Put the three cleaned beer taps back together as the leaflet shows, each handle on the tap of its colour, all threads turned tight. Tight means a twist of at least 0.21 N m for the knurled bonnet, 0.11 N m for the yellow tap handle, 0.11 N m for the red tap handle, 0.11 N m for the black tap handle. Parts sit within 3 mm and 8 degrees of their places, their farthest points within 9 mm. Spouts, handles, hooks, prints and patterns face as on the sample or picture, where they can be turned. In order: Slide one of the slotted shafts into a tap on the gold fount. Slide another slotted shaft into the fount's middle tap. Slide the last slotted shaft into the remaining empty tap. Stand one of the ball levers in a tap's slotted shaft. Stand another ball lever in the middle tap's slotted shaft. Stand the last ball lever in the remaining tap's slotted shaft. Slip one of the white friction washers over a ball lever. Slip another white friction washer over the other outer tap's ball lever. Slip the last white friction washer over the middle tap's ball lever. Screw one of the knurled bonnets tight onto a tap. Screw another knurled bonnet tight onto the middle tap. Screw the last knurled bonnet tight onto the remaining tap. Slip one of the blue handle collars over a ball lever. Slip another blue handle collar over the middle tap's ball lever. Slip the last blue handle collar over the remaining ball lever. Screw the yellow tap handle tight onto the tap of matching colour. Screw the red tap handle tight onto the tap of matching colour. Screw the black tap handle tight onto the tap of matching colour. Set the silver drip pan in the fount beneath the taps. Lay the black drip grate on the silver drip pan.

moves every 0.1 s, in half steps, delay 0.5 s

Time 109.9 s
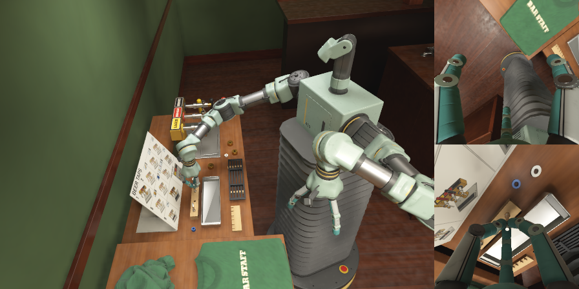C540 R446781506500600500598500519004t500491647i510505647m491505648e490710561 L559689393500600500402500521142t500582647i571459647m429459647e617655363

hold
hold
R502480502
R502460504
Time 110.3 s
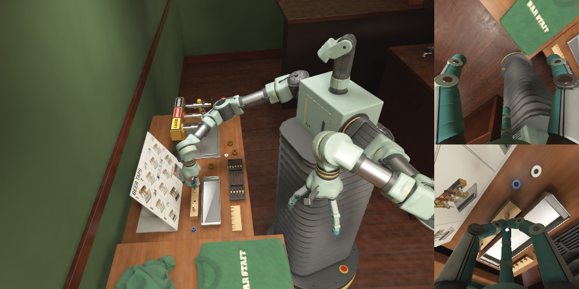C540 R446781506500600500598500519002t500491646i509505646m492504646e490710561 L559689393500600500402500521142t500582647i571459647m429459647e617655363

R498440508
R496430516
R489416536i489494494m512496494
R486406558m513499494
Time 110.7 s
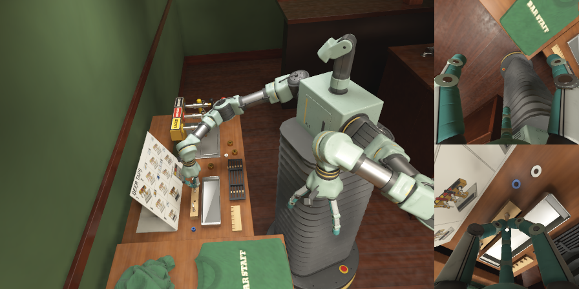C540 R446781506500600500598500519002t500491646i509505646m492504647e490710561 L559689393500600500402500521142t500582647i571459647m429459647e617655363

R482400583t500502499m511501495
R485400596i491497496m509502496
R487404608
R491410612
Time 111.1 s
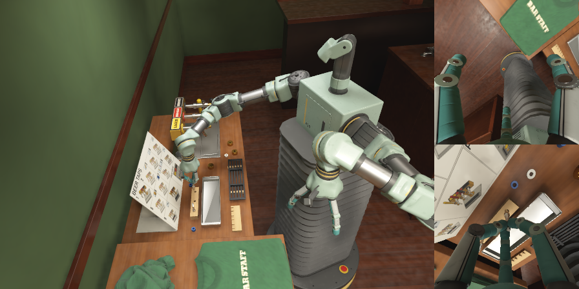C540 R446773508500600500598500519001t500494645i510505646m492501646e489706563 L559689393500600500402500521142t500582647i571459647m429459647e617655363

R495418618m510501496
R501424620m509497495
R505428626
R509432628t500502499i491497495m510495495
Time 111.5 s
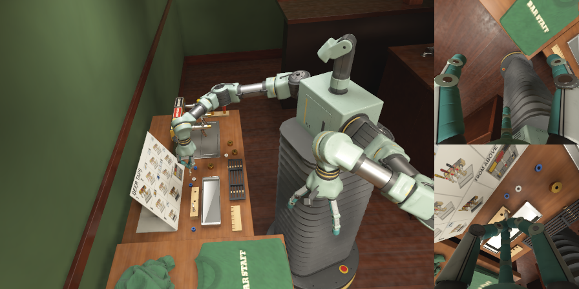C540 R442757520500600500598501519000t500495644i510503646m492502646e488696573 L559689393500600500402500521142t500582647i571459647m429459647e617655363

R514438630t500503498i490497494m511495494
R513452612t500504498i489496494m512494493
R510470572
R507484534
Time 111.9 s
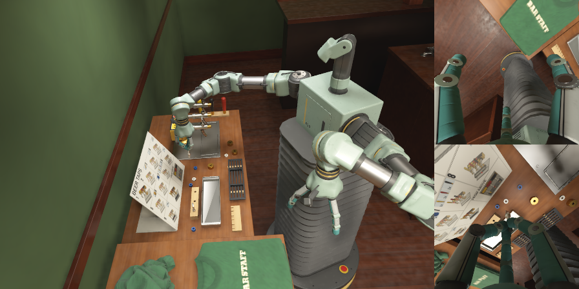C540 R441744539500600500598501519000t500495644i510503646m492504646e491687587 L559688393500600500402500521142t500582647i571459647m429459647e617655363

Rm512495493
Rt500501500i494499497m507498496
Rt500499501i496500499m505499498
hold
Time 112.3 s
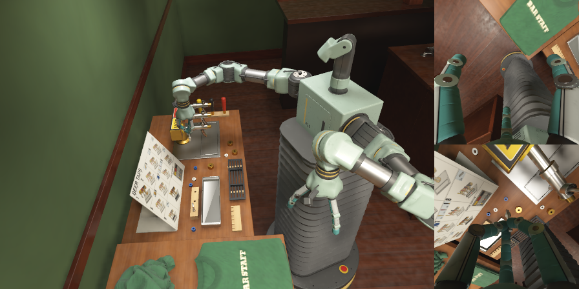C540 R442735559499600500598501519000t500495644i509503646m492503647e498681601 L559688393500600500402500521142t500582647i571459647m429459647e617655363

Rt500499500i495500498
hold
hold
hold
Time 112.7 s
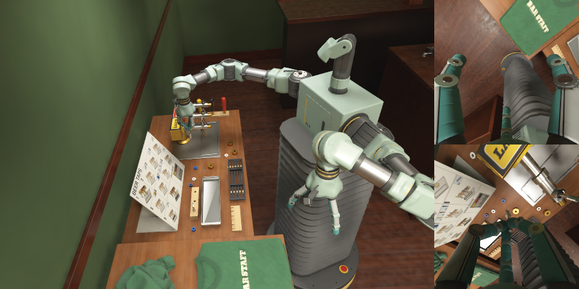C540 R442734561500600500598500519001t500494645i510503646m491503647e499680604 L558689393500600500402500521142t500582647i571459647m429459647e617655363

hold
R503492522500504500500
R505484548500508500500
R512478582500514500500
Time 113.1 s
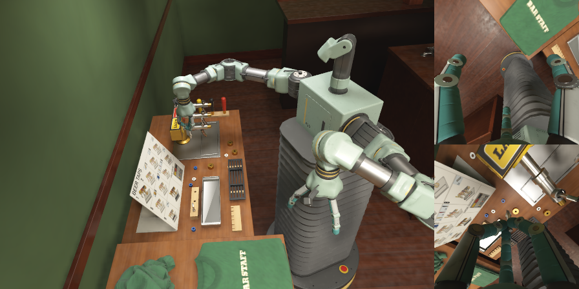C540 R443734561500600500598500519002t500493645i510503646m491504647e499680604 L559688393500600500402500521142t500582647i571459647m429459647e617655363

R519474606500518500500
R525474619500520500500
R531476625500522500500
R535478627500522500500
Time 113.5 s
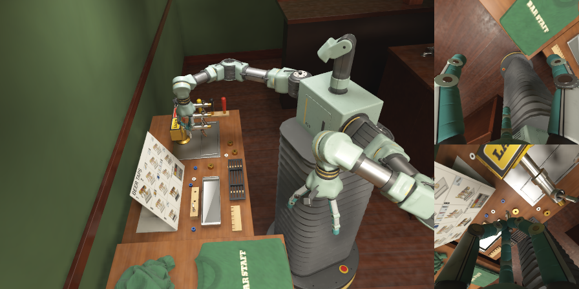C540 R442734563500600500598500519002t500493645i510503646m491504647e499680604 L558689393500600500402500521142t500582647i571459647m429459647e617655363

R537480627500522500500
R539482625500520500500
R539486621500520500500
R537490609500518500500
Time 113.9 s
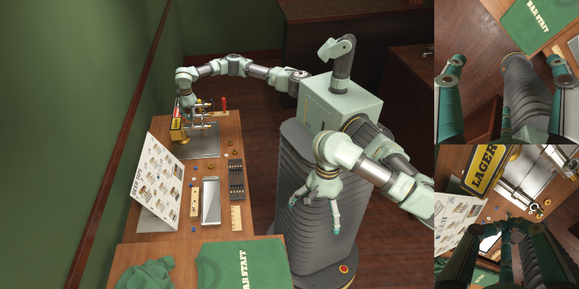C540 R445730582500600500600500508002t500493645i510503646m491504647e508677615 L559688393500600500402500521142t500582647i571459647m429459647e617655363

R533496593502516500500
R526502567502512500500
R519508545502510500500
R513506526
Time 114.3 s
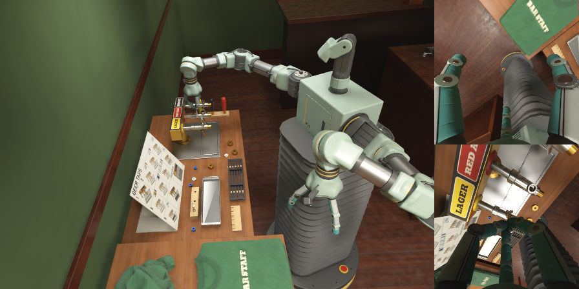C540 R450727600500600500600500497002t500493645i510503646m491504647e515677622 L558688393500600500402500521142t500582647i571459647m429459647e617655363

hold
hold
hold
hold
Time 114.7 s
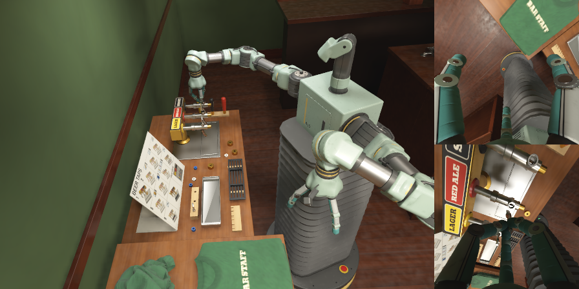C540 R455727615500600500599500488002t500493645i510503646m491504647e523677628 L558688393500600500402500521142t500582647i571459647m429459647e617655363

hold
hold
hold
hold
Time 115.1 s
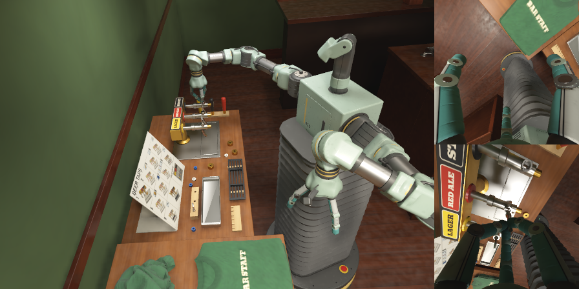C540 R455728617500600500599500486002t500493645i510503646m491504647e525677629 L558688393500600500402500521142t500582647i571459647m429459647e617655363

R502496496
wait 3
R504498498
hold
hold
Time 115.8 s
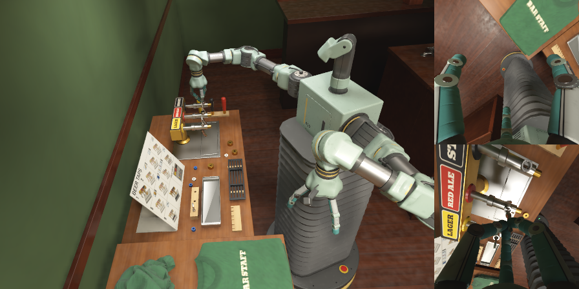C540 R455728617500600500599500486002t500493645i510503646m491504647e525677629 L558688393500600500402500521142t500582647i571459647m429459647e617655363

hold
hold
R502498500498500498500
R498502500498498492500
R496506500496496488500
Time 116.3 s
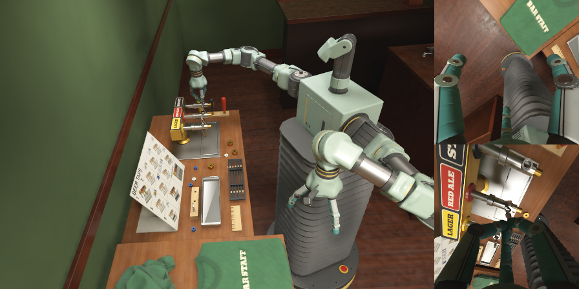C540 R455728616500600500599500486002t500493645i510503646m491504647e525677629 L558688393500600500402500521142t500582647i571459647m429459647e617655363

R496510500
R498512500498498494500
R502512500
R504512500
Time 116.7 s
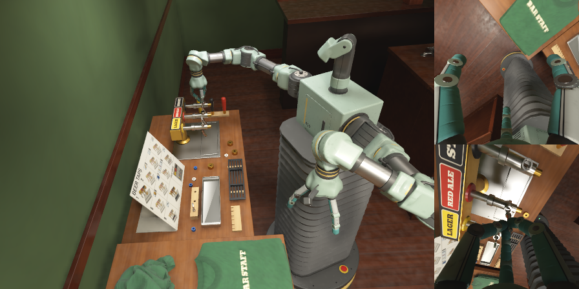C540 R456728616500600500599500486002t500493645i510503646m491504647e525677629 L558688393500600500402500521142t500582647i571459647m429459647e617655363

R504512500
R504512500
R502510498
R502512498500500500500
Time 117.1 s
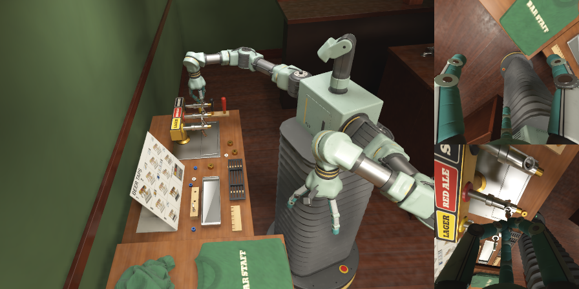C540 R455731617506600498599494488002t500493645i510503646m491504647e522677627 L558688393500600500402500521142t500582647i571459647m429459647e617655363

R502512498
R502512498
R502510500
R502510500
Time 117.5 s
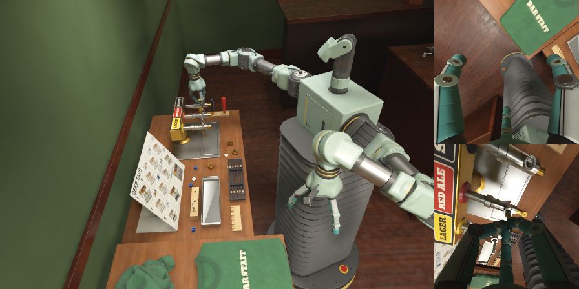C540 R455733617506600498599494488002t500493645i510503646m491504647e521678627 L558688393500600500402500521142t500582647i571459647m429459647e617655363

R504512500
R504512500
R504512500
R502510498
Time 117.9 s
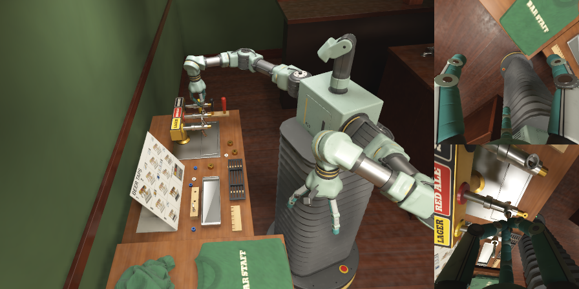C540 R455736616506600498599494488002t500493645i510503646m491504647e521678627 L558688393500600500402500521142t500582647i571459647m429459647e617655363

hold
hold
hold
hold
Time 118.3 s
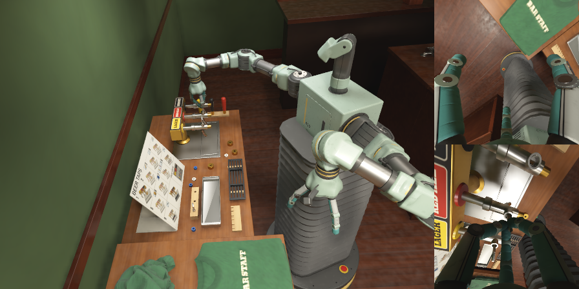C540 R455738617506600498599494488002t500493645i510503646m491504647e521679627 L558688393500600500402500521142t500582647i571459647m429459647e617655363

R504496500t500489502i506505501m493505500
Rt500488502i508506501m491506500
Rt500490501
hold
hold
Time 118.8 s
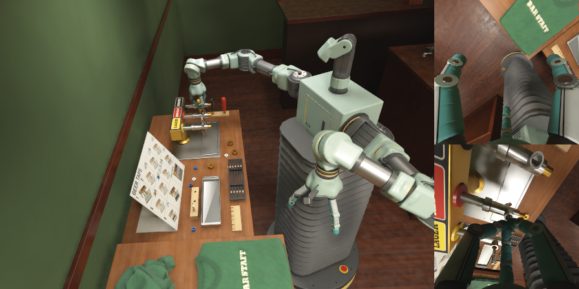C540 R455739616506600498599494488001t500493645i509503646m492504647e521680627 L558688393500600500402500521142t500582647i571459647m429459647e617655363

hold
hold
hold
hold
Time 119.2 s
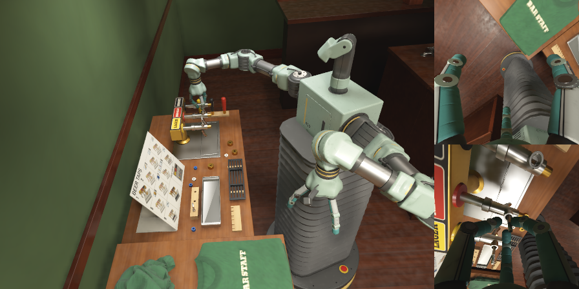C540 R455739617506600498599494488020t500482647i516509647m485509646e521680627 L558688393500600500402500521142t500582647i571459647m429459647e617655363

hold
R502472500t500498500i501501500m499501500
R502448494
R501430472
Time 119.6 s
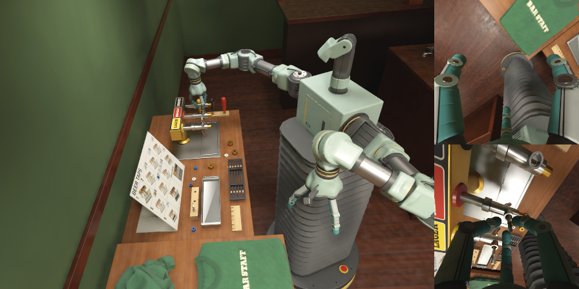C540 R455739617506600498599494488022t500481646i517509647m483509647e521680627 L558688393500600500402500521142t500582647i571459647m429459647e617655363

R502428440
R501446404
R499468378
R498492362500502502500
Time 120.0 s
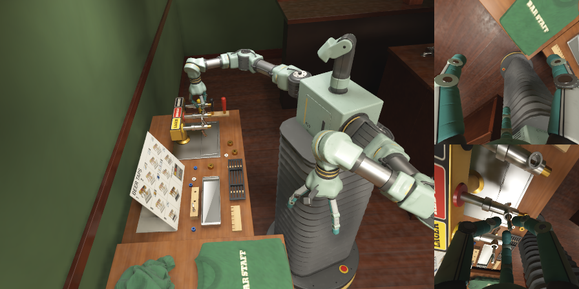C540 R455738617506600498599494488023t500480646i517510647m483510647e521679627 L558688393500600500402500521142t500582647i571459647m429459647e617655363

R496508356
R496520356500502502500
R496526356
R496530356500500502500
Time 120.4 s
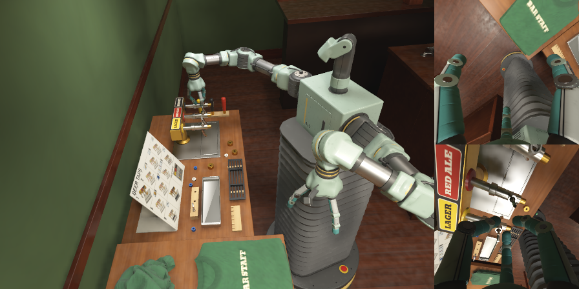C540 R455728607506600498599494488025t500479646i518510647m482510647e520677626 L559688393500600500402500521142t500582647i571459647m429459647e617655363

R494534358
R494536358500500502500
R492540360500502502500
R492542360
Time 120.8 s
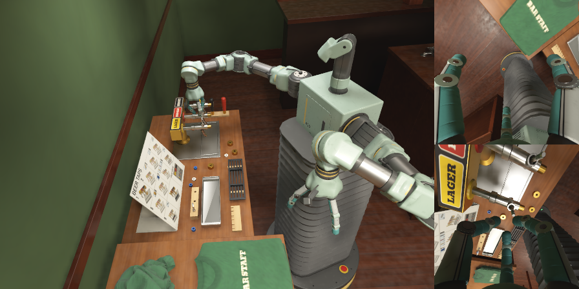C540 R454729584505600499599495487025t500479646i518510647m482510647e513678620 L558688393500600500402500521142t500582647i571459647m429459647e617655363

R492544362
R492546362500500502500
R492548364500500504500
R492550364
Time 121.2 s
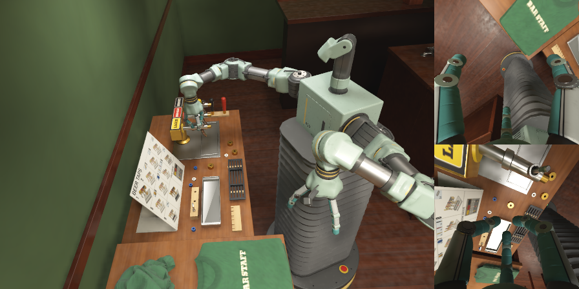C540 R453735561504600499599496487025t500479646i518510647m482510647e504682610 L558688393500600500402500521142t500582647i571459647m429459647e617655363

R492552366
R492552366500502502500
R492554368500502502500
R492556368
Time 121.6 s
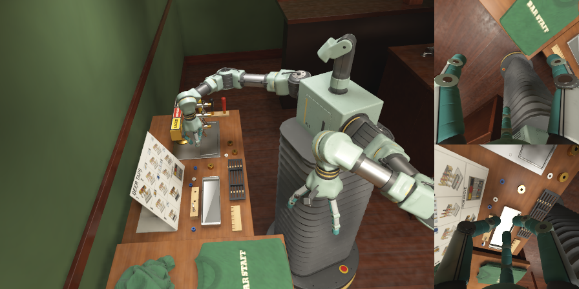C540 R451743538504600499599496486025t500479646i518510647m482510647e495687595 L558688393500600500402500521142t500582647i571459647m429459647e617655363

R490558368500502504500
R490560370
R493560374
R493556386
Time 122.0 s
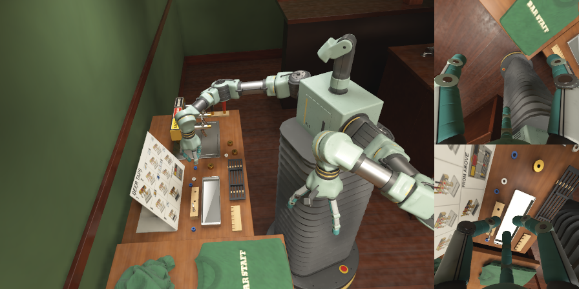C540 R450753513503600500599497486025t500479646i518510647m482510647e488694572 L559688393500600500402500521142t500582647i571459647m429459647e617655363

R493552404500500504500
R496544430
R499534452
R499518476
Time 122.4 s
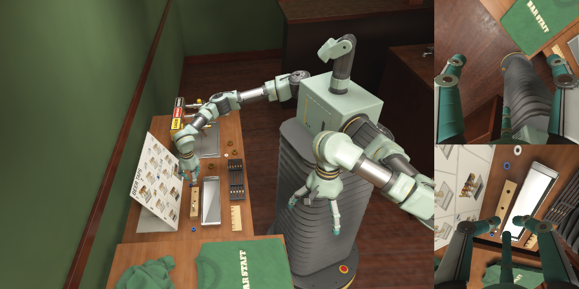C540 R448762494502600500599498485025t500479646i518510647m482510647e486698556 L559689393500600500402500521142t500582647i571459647m429459647e617655363

R500506490
hold
hold
hold
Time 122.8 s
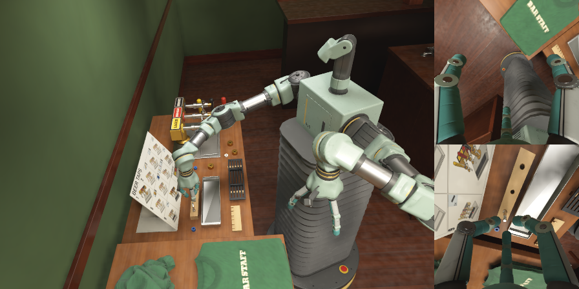C540 R447770479501600501599499485025t500479646i518510647m482510647e489702536 L559689392500600500402500521142t500582647i571459647m429459647e617655363

hold
hold
hold
hold
R502498506
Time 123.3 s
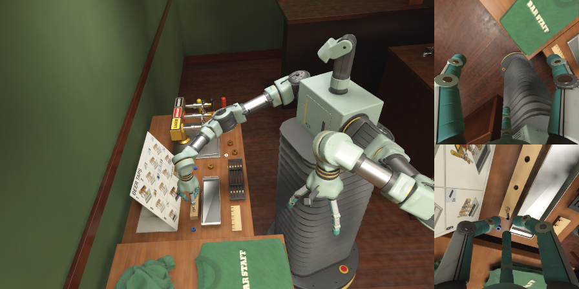C540 R447772476500600500599500485025t500479646i518510647m482510647e491703531 L559689393500600500402500521142t500582647i571459647m429459647e617655363

R502498508
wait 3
R506514502
R508528502498500500500
R508540500
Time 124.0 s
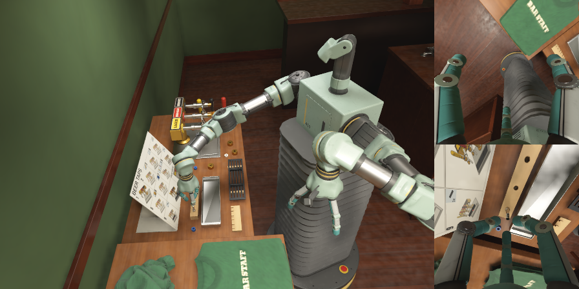C540 R447772476500600500599500485025t500479646i518510647m482510647e491703531 L559689393500600500402500521142t500582647i571459647m429459647e617655363

R504538502
R502532502
R502524504
hold
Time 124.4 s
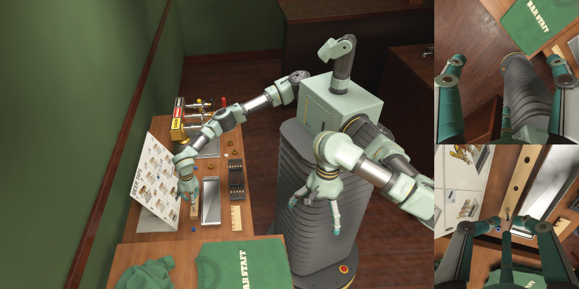C540 R447774477500600500599500485025t500479646i518510647m482510647e491704532 L559689393500600500402500521142t500582647i571459647m429459647e617655363

hold
hold
Rt500504500i495498500m504498500
Rt500505500i495497500m504497500
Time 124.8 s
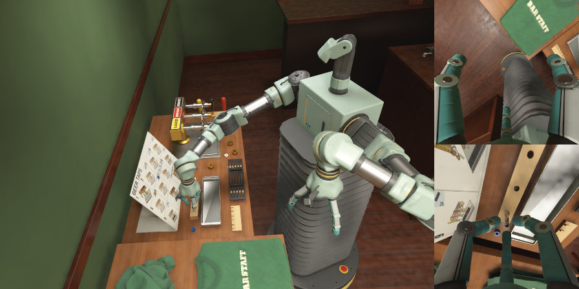C540 R447780476500600500599500485025t500479646i518510647m482510647e492707530 L559689393500600500402500521142t500582647i571459647m429459647e617655363

Ri495497499m504497500
Rt500505500i495497499m505497500
Rt500505500i495497500m505498500
Rm505498500
Rt500501500i498499499m502499499
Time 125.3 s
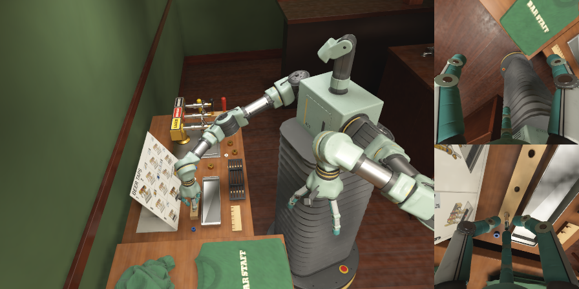C540 R447781476500600500599500485024t500480646i517510647m483510647e493708530 L559689393500600500402500521142t500582647i571459647m429459647e617655363

Rt500505498i494497497m507496497
Rt500501500i497498499m502498499
Rt500504498i494496497m506496497
Rt500507496i490494494m509494494
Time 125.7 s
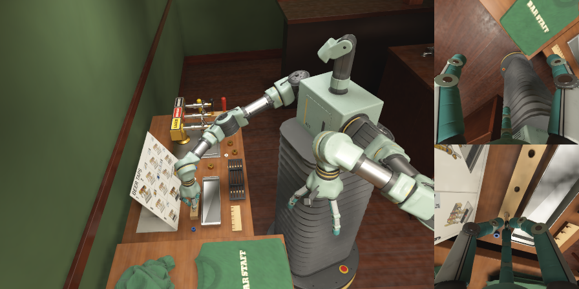C540 R447781476500600500599500485010t500486646i511506647m488507647e493708530 L559689393500600500402500521142t500582647i571459647m429459647e617655363

Rt500508496i489494494m511494494
Rm510495494
hold
hold
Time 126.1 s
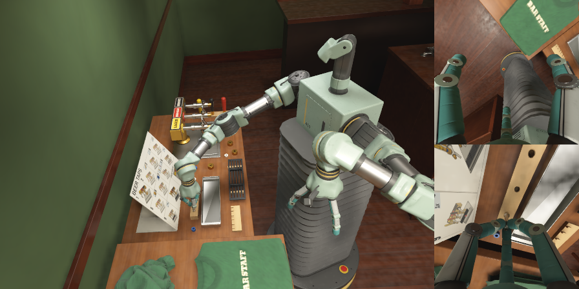C540 R447781476500600500599500485004t500489646i508505646m492505646e493708530 L559689393500600500402500521142t500582647i571459647m429459647e617655363

R502478502
R502458504
R502436508
R500424518
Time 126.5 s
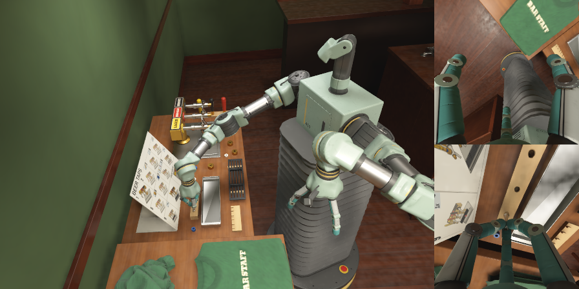C540 R447781476500600500599500485003t500489646i507504646m492504646e493708530 L559689393500600500402500521142t500582647i571459647m429459647e617655363

R497412540
R492402568
R491404596
R489410614
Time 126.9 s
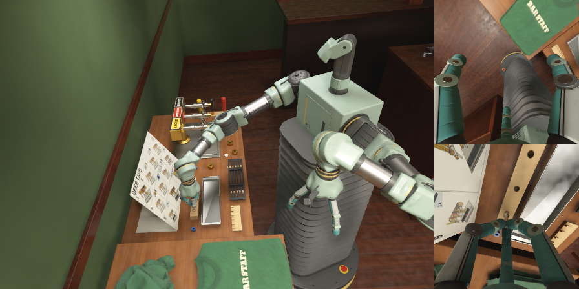C540 R447779476500600500599500485003t500489646i507504646m492505646e492707530 L559689392500600500402500521142t500582647i571459647m429459647e617655363

R489422626
R488428632e497464610
R490436636
R492440636
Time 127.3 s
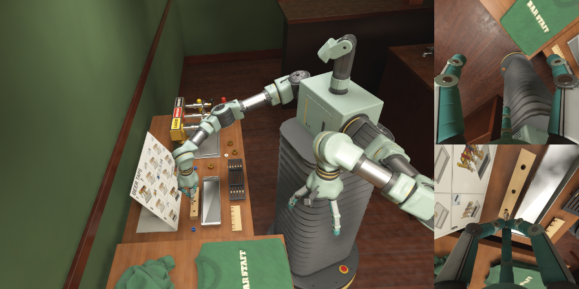C540 R446764483500600500599500485003t500489646i507504646m492505646e487698543 L559689392500600500402500521142t500582647i571459647m429459647e617655363

R494446640
R494448640
R496452642
R498456642
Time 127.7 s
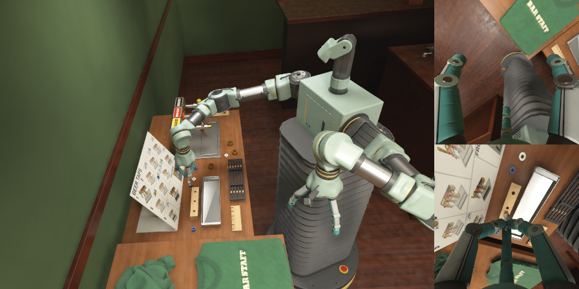C540 R444753500500600499599500485003t500489646i507504646m492505646e485693558 L559688393500600500402500521142t500582647i571459647m429459647e617655363

R500458644i490494494m509494495
R502460644
R504462644
R506464644
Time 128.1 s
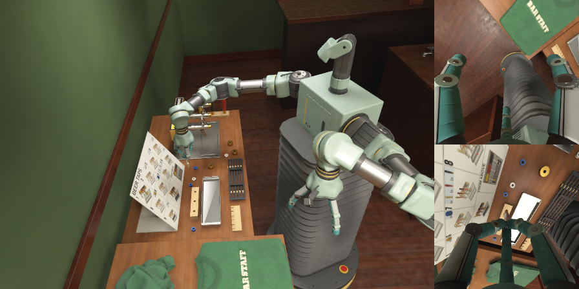C540 R442744522500600499599500485003t500489646i507504646m492505646e488687577 L559689393500600500402500521142t500582647i571459647m429459647e617655363

R508468646
R510468646
R512472646
R514472646
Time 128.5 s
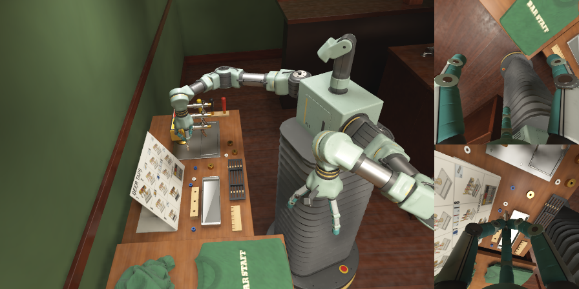C540 R441736548500600499599500485003t500489646i507504646m492504646e495681597 L559688393500600500402500521142t500582647i571459647m429459647e617655363

R518476646
R520476646502500500500
R524480643
R526480643
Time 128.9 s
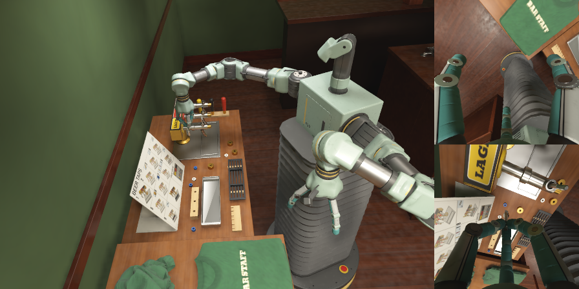C540 R441732569500600499599500485003t500489646i507504646m492504646e501679607 L558688393500600500402500521142t500582647i571459647m429459647e617655363

R530484643
R534486643
R540492641
R544494637
